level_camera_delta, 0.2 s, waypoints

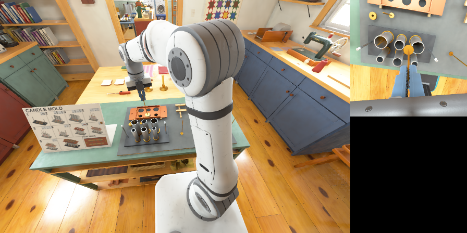R -170 406 483, 0 100 0, 94 0 34, 3. Base. Head -7 49. Camera 739, 0 75 66, 100 0 0

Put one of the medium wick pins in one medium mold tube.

R474514493500501501497 B500500500 E501500
